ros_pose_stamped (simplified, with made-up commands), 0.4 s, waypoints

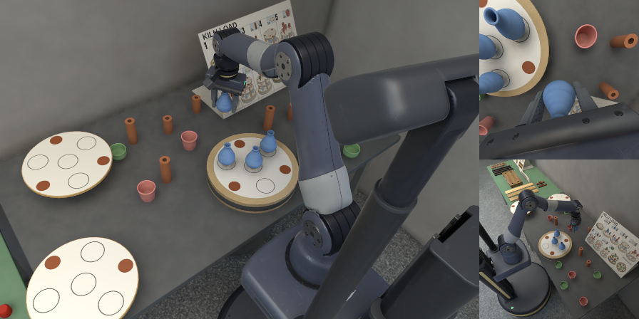R 578 -82 149, 0 0 -100, 83 56 0, 53. Base. Camera -151 501 974, 48 -44 -75, -61 -79 7
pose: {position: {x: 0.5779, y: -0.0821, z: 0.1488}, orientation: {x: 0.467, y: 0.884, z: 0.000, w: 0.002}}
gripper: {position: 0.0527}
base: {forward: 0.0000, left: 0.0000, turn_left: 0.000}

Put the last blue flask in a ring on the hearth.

pose: {position: {x: 0.4340, y: -0.0619, z: 0.1916}, orientation: {x: 0.467, y: 0.885, z: -0.001, w: -0.002}}
gripper: {position: 0.0451}
base: {forward: -0.0001, left: 0.0001, turn_left: 0.000}
